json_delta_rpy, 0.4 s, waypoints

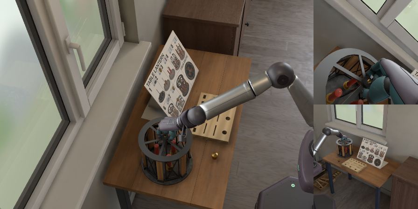R 731 105 196, 11 1 -99, 99 -4 11, 8, tips 14 31 124, 16 62 125, 7 45 62, -10 43 56, -22 41 51. Base. Camera 410 1055 1631, 22 -60 -77, -96 -28 -5

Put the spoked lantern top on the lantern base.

{"arm": {"position": {"x": -0.5, "y": -0.8, "z": -1.0}, "grip": 0.14, "thumb": {"thumb_x": 0.0, "thumb_y": -4.5, "thumb_z": 0.2}, "index": {"index_x": 0.1, "index_y": 4.6, "index_z": 0.2}, "middle": {"middle_x": 0.0, "middle_y": 0.1, "middle_z": 0.0}, "ring": {"ring_x": -0.1, "ring_y": 0.3, "ring_z": -0.2}, "little": {"little_x": 0.7, "little_y": -0.8, "little_z": 0.7}}, "base": {"forward": 0.4, "left": 0.3, "turn_left": 0.0}}
